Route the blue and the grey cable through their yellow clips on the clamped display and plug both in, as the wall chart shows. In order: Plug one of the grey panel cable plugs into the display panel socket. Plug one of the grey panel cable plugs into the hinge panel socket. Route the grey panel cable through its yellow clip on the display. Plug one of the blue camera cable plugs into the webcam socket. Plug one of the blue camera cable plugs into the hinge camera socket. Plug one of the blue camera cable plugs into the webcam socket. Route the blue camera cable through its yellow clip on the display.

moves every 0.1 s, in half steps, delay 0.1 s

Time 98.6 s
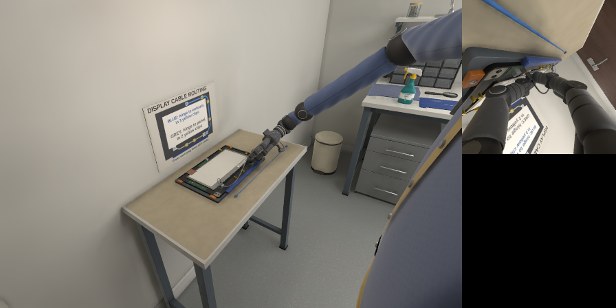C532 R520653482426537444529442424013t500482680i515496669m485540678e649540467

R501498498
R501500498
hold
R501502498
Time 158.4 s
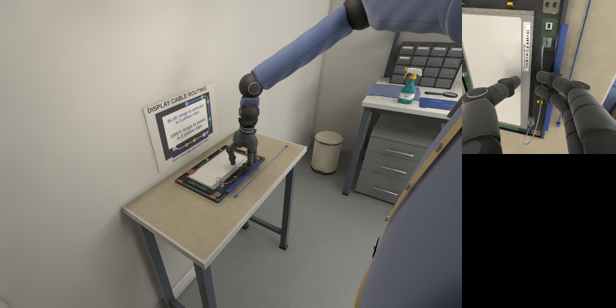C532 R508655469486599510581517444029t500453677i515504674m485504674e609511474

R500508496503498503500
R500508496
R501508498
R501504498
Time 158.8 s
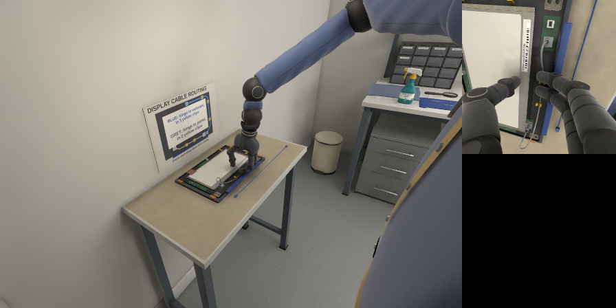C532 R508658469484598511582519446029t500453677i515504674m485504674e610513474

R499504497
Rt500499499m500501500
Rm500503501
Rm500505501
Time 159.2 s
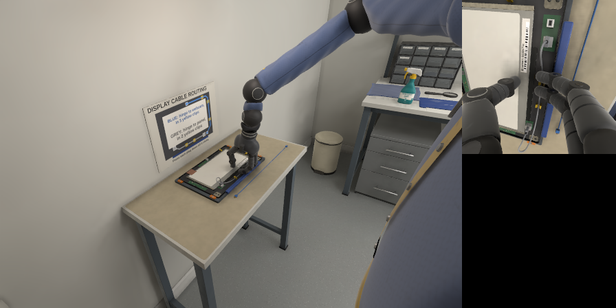C532 R508659469484598511582519446028t500452677i515503673m485502673e609513474

Ri500502500m500506502
R501502498i500503501m500507503
Rm500508504
R501504496
R501506496500500500500
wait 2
R503500497
R503494497
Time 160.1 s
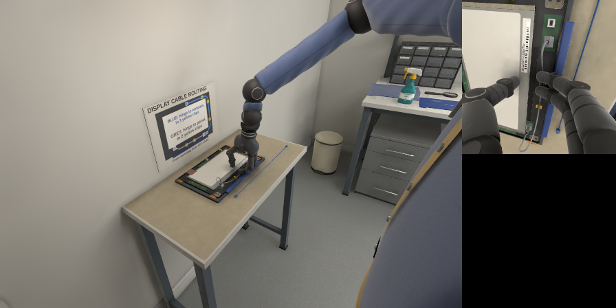C532 R508659469484598511582519446030t500452676i515504673m485504673e609513474

R503490497i500499500m500500501
R502484494i500499500m500499500
R501476492m500496499
R500468489m500498499
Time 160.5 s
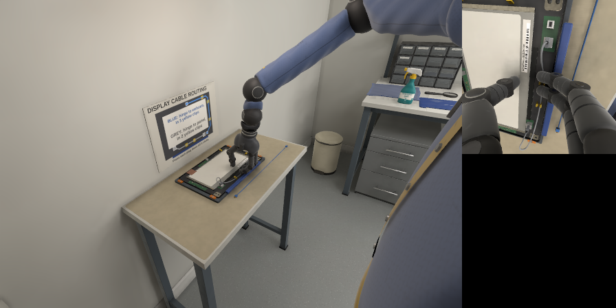C532 R508657469484598511582519446031t500452676i515504674m485505675e610512474

R501464485500504500500
R503464480501508498500e496480500
R502472477503516497500m500501500
R500482477503524497500
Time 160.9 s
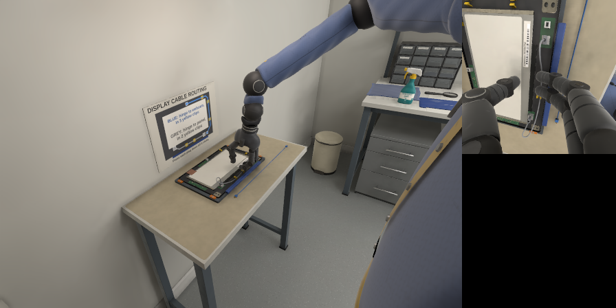C532 R508651466484598511580519444029t500452676i515504674m485503674e611509474

R502494477504530495500
R502498477506532496500
R500502477506534496500
R502502477504534495500
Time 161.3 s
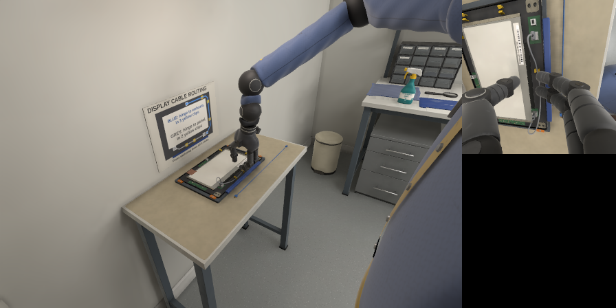C532 R509649462489598517568520430030t500452676i515504674m485504674e606508474

R502500477504534495500
R502500477507534494500e448506495
R502500479507534494500e446504494
R500500478507532494500e447506492
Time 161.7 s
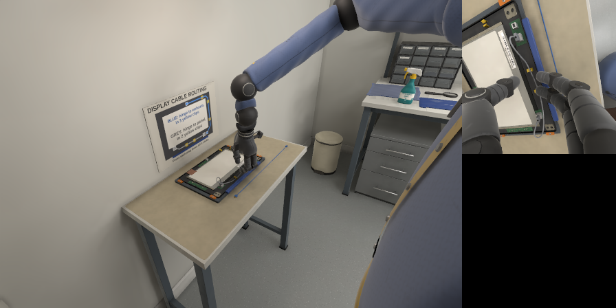C532 R510650458497597522549521416030t500452676i515504674m485504674e597510473

R502502477504532495500
R502502477504534495500
R504502478504534495500
R500500478506534496500
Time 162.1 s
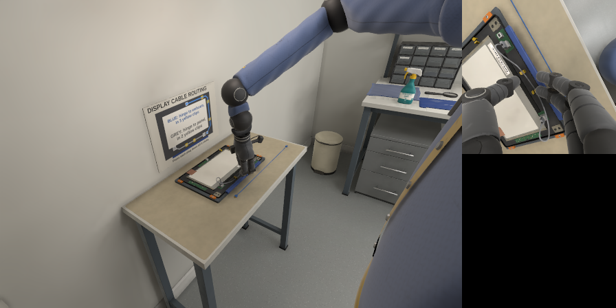C532 R510651455506597525528522407030t500452676i515504674m485504674e588511471

R500500478507534494500e449504489
R500502478507532494500e441490486
R502500479507532494500e442484484
R502498479504534495500e450486485
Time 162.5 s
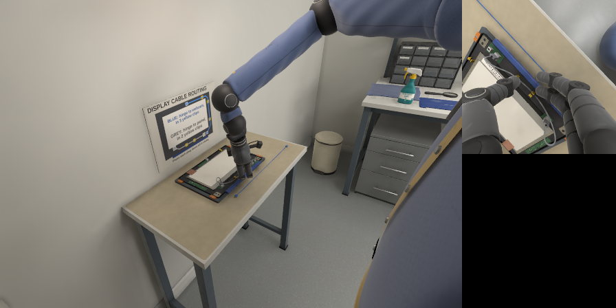C532 R511652451515595526506526404030t500452676i515504674m485504674e577512469

R502502479504534495500e448490484
R503502480504534495500
R502498479506532496500
R503502480504532495500
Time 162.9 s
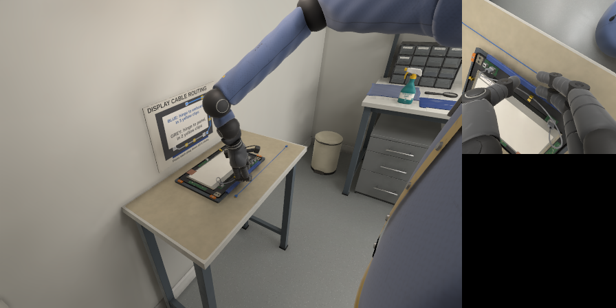C532 R511652447524594525483529406030t500452676i515504674m485504674e567509465

R502502479504534495500
R503502482504534495500
R501500481506530496500e445462476
R502500484506526496500e447458477
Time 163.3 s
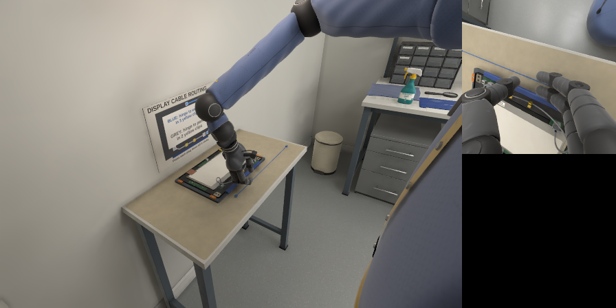C532 R512653443533592520459533415030t500452676i515504674m485504674e559510462

R498494489503518497500e467474485
R504500491501512498500e488498493
R501496498e490494494
hold
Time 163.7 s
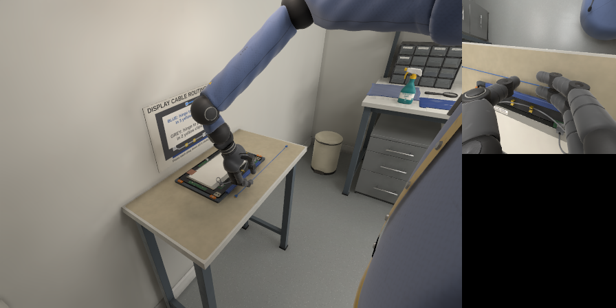C532 R512653441537591518450536421030t500452676i515504674m485504674e555506460

hold
hold
hold
hold
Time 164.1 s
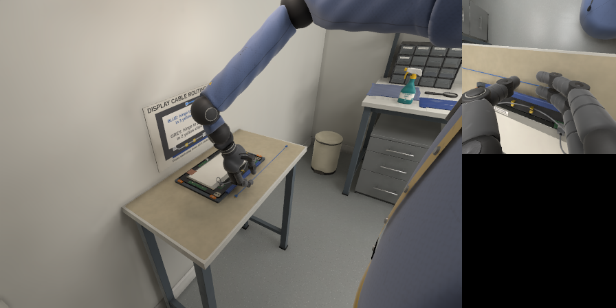C532 R512653441537591518450536421030t500452676i515504674m485504674e554505459

Rt500506501i500492494m500492494
hold
Rt500505500m500493494
hold
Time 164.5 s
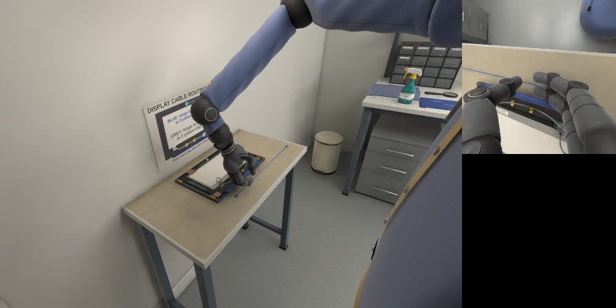C532 R512653441537591518450536421017t500457677i515496668m485497668e554505459

Ri500499499
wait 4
R495514492500498500500
R491532486500496500500
R491536486500496500500
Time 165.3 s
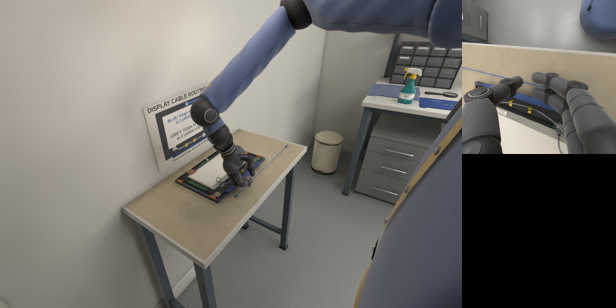C532 R511657440537591518451536420016t500458676i515496667m485496667e552508459

R492528488500496500500
R495522492
R497518492
R500514496
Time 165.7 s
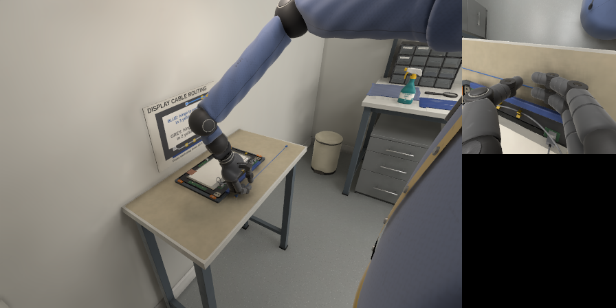C532 R510662438537591519453536420016t500458676i515496667m485496667e550513457

R500510496
R501504498500498500500
hold
hold
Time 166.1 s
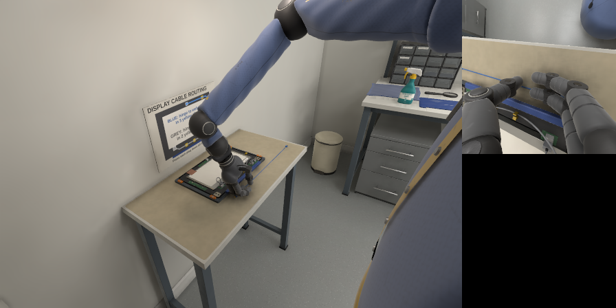C532 R510663438536591519453535419015t500458676i515496667m485494665e550514457

hold
R493500484
R484500470
R477500459e467510481
R475500458e464506477
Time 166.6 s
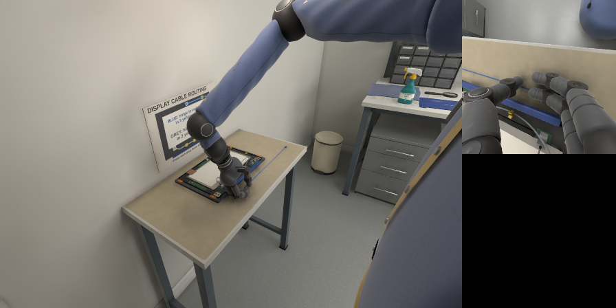C532 R508664435536591519453535419014t500458676i515496667m485492664e548514456

R478498457
R481498456
R484502457
R482498457500498500500
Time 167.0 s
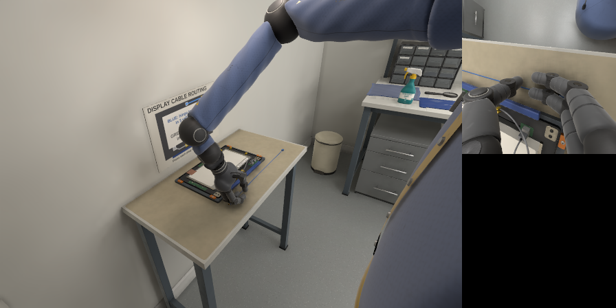C532 R503664427536591519453536419014t500458676i515496667m485492664e542515452

R484498457
R484498457500498500500
R484500457500498500500e471504480
R483500455e458488471
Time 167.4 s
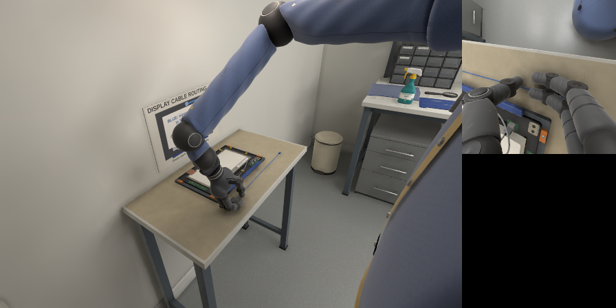C532 R500664419536591519454535419014t500458676i515496667m485492664e537517449

R485498456501498498500e452480464
R484496457m500509506e458486469
R484498457500498500500m500506504
R486500458m500504502
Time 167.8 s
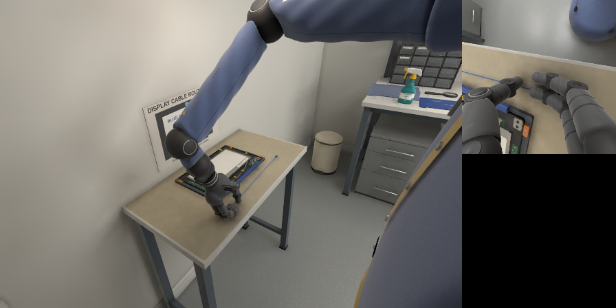C532 R496664410536591520455536418013t500458676i515496667m485491664e528513443

R484496457m500509505
R485500456m500505503
R485500456m500504503
R484500457m500504502
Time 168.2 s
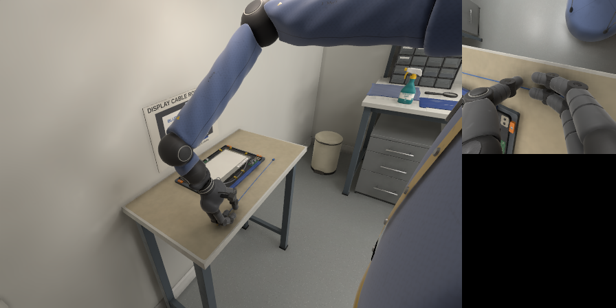C532 R493663402535591520455535418014t500458676i515496667m485492665e524515439

R485500456e468508471
R487500456e462490464
R487498456e456476457
R486498458e464490465
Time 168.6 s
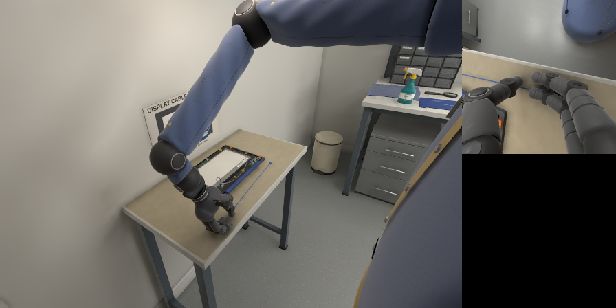C532 R490664394535591520455536418014t500458676i515496667m485491664e518515433

R484498457e471500470
R485500460e476508474
R484498459e476512474
R485500460
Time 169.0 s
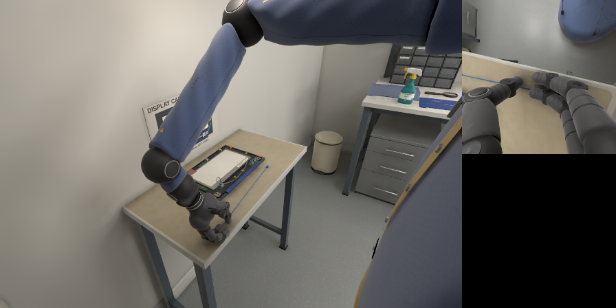C532 R486664385535591520455536418014t500458676i515496667m485492664e510513425

R492498471
R499498487
hold
hold
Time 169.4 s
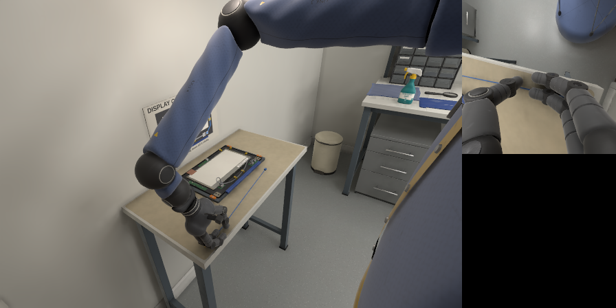C532 R485664381535591520455535418014t500458676i515496667m485492664e509514423

R497500486
R491500473
R488500465
R488500465
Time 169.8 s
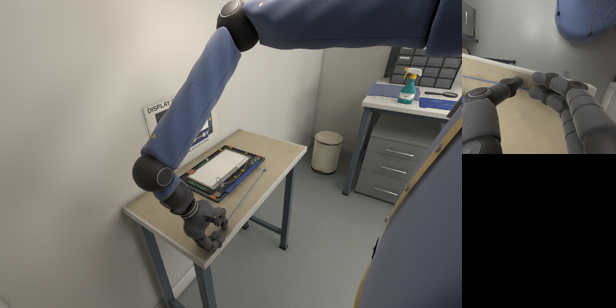C532 R484664378535591520455535418014t500458676i515496667m485492664e508515422

R489500468
R489500468
R489500468
R487500467
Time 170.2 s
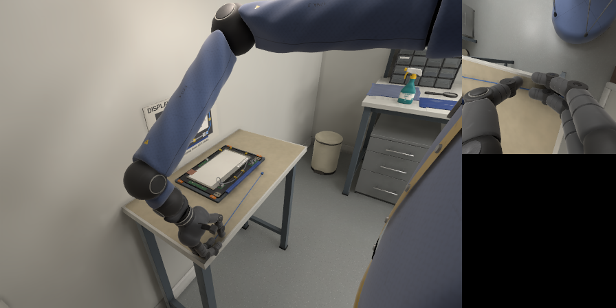C532 R481664372535591520455535418014t500458676i515496667m485491664e505516418

R487500467e482502474
R487500467e482504474
R487498467501498498500
R488500470
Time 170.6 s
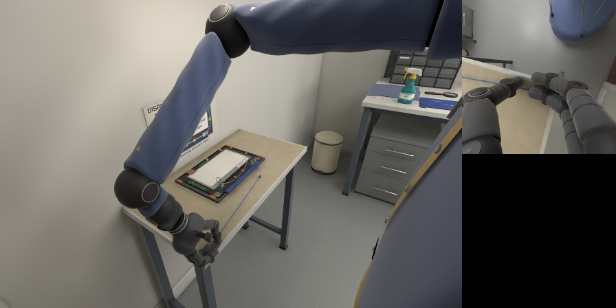C532 R479664366535591520455535418013t500458676i515496667m485491664e501517413

R491500479m500506504
Rm500505503
Rm500507505
Rm500506504
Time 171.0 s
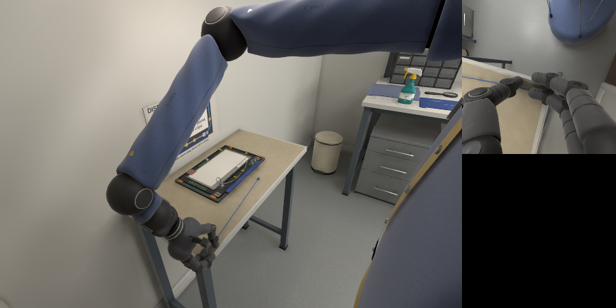C532 R477664363536591521456536418013t500458676i515496667m485491664e499518410

hold
Rm500510506
Rm500508505
Rm500512507
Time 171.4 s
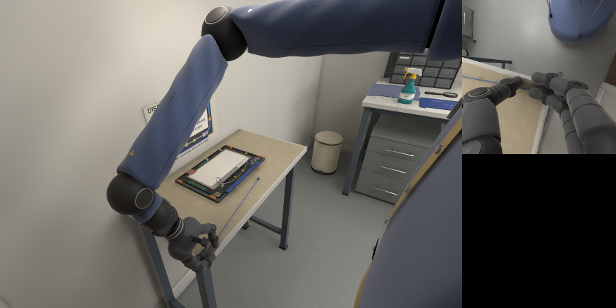C532 R477664363535591520456536418014t500458676i515496667m485492665e499518410

Rm500516508
R501494498m500519509e499492497
R501488498m500519510e493478491
R501478496m500515508e489460485
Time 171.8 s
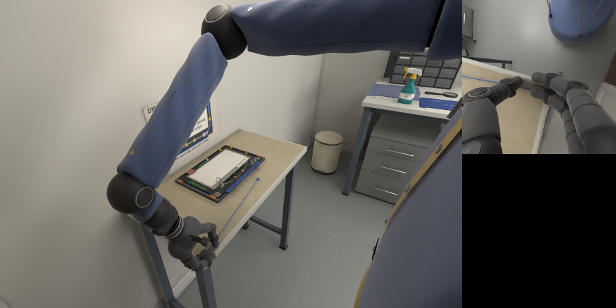C532 R477663363535591520456536418017t500458676i515496667m485497668e499517410

R501472492m500502501
R498468489497504501500m500495497
R494468489496508505500m500490495
R487472489494512510500e518480531
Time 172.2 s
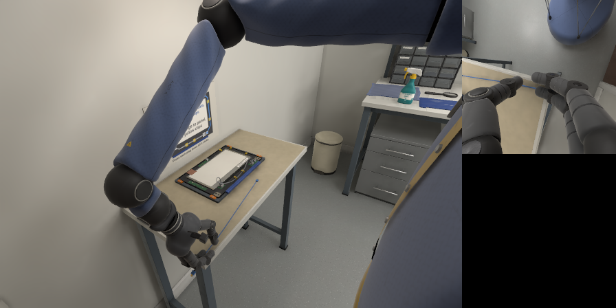C532 R477657361535592519454534418019t500458676i515496667m485501670e498510409

R484482485490518515500m500496498e528486543
R481488484488522521500
R479490483485524522500e550522571
R481492484485526522500e557532574
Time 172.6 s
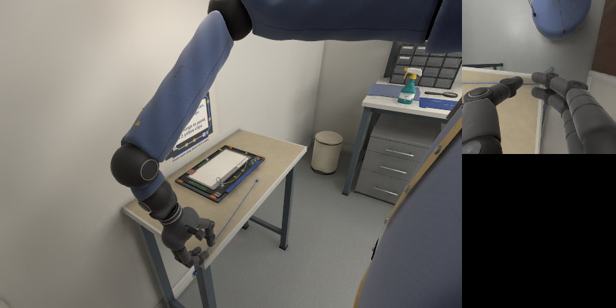C532 R473654358525596509440523423016t500458676i515496667m485496667e504507417

R480494486485526522500e556530567
R479494483485524522500e554526560
R479492483487524523500
R481492482488524521500
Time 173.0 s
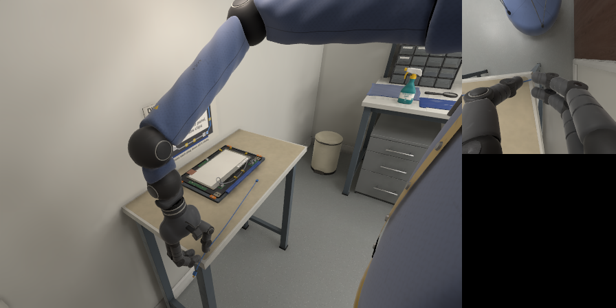C532 R468653355510599495425505434016t500458676i515496667m485496667e514512430

R482492485486522518500
R487496489490516515500
R492498493494510510500
R497498492
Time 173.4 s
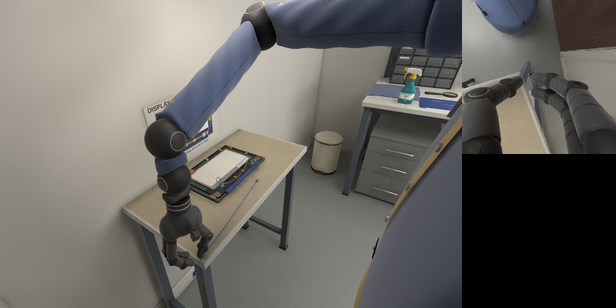C532 R464652353497599488417491445016t500458676i515496667m485496667e523517438

hold
hold
hold
hold
hold
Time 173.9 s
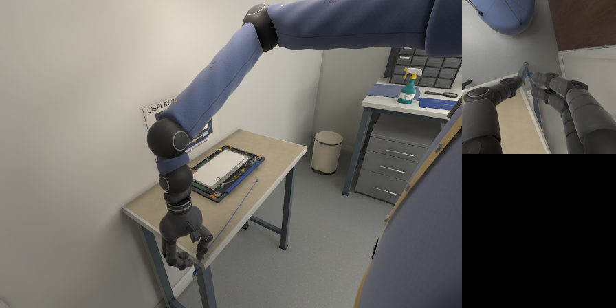C532 R464652353496599487416490446016t500458676i515496667m485496667e525518439

hold
R499500497
hold
hold
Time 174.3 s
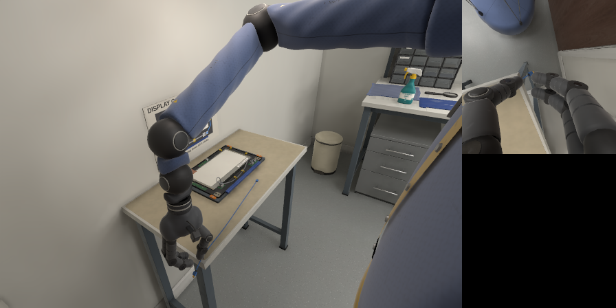C532 R464653353496599487416490446016t500458676i515496667m485496667e525518439

hold
Rm500515508
Rm500519509
Rm500519508
Rm500517504
Rm500516502
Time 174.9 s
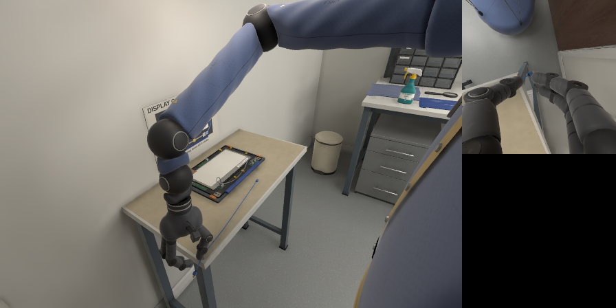C532 R464653353496599487416490446024t500458676i515496667m485512675e525518439

Rm500516502
Rm500516501
Rm500515501
Rm500510500
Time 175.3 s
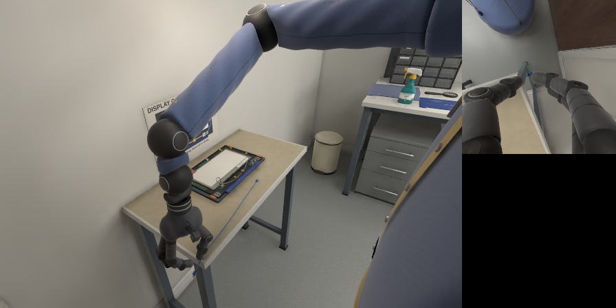C532 R464653353496599487416490446033t500458676i515496667m485530678e525518439

hold
hold
hold
R506500496498510510500
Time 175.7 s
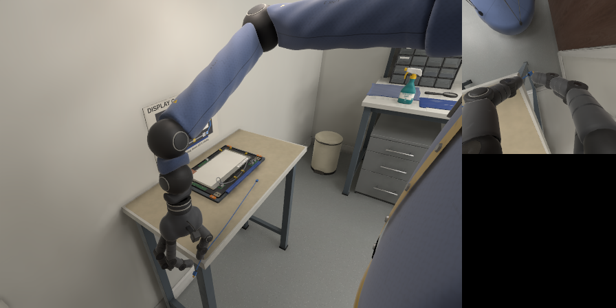C532 R464653353496599487416490446038t500458676i515496667m485540678e525518439

R511500494497522520500
R517500494494526526500
R516500491496526526500e554532538
R514502491496526526500e550532532
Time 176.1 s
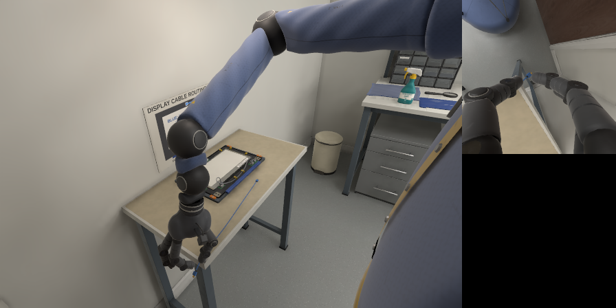C532 R465653352481597486412477459038t500458676i515496667m485540678e532522445

R513502490496524526500e551540528
R512502492494524526500
R514502491494526526500
R514500491494526526500
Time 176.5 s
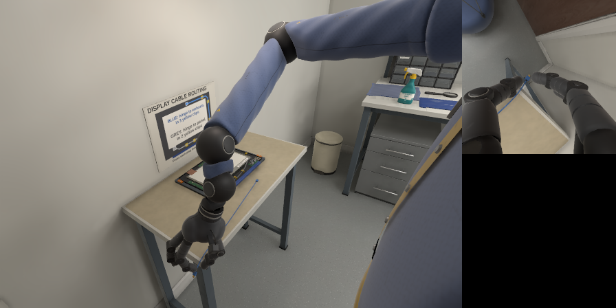C532 R467654351461592489412460476038t500458676i515496667m485540678e542530451

R514502491496524526500
R513502490496524526500e556562515
R512504492496524526500e561564515
R512504492496526526500e566572513
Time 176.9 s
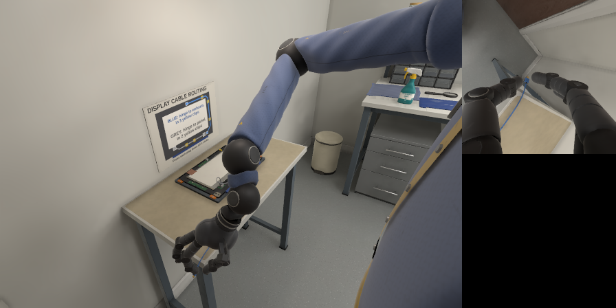C532 R470654349442581495419442495038t500458676i515496667m485540678e555545455

R508506495494524526500
R505506498496522522500e564568506
R504508501497518518500e553560501
R502506501497514518500e536550495
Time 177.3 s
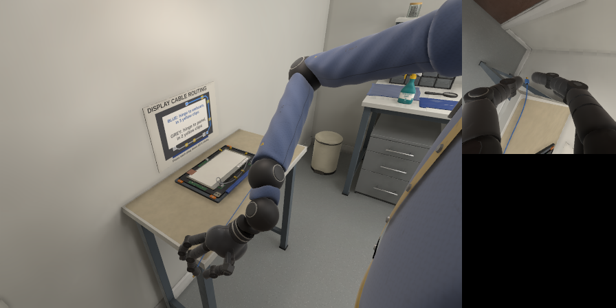C532 R471655350431572503428431509038t500458676i515496667m485540678e566559455

R500506500497514518500e517542489
R499504504500514517500e498536482
R499506502500514517500e480538473
R499506504500514517500e474540468
